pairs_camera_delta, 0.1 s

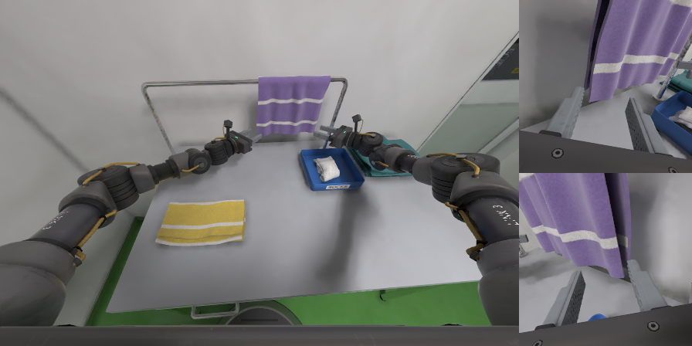R 270 -189 778, -74 -39 55, 66 -55 51, 50. L -24 -169 756, 63 -46 62, 77 47 -43, 50. Base. Head 0 47. Camera 1403, 0 -68 -73

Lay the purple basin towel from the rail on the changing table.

R: position x=-11 y=-6 z=+8 | L: position x=+10 y=-8 z=+11 rotation rx=-0.1 ry=+0.0 rz=+0.0 | base forward=+0 left=+0 turn_left=+0.0 | head pan=-0.1 tilt=+0.0
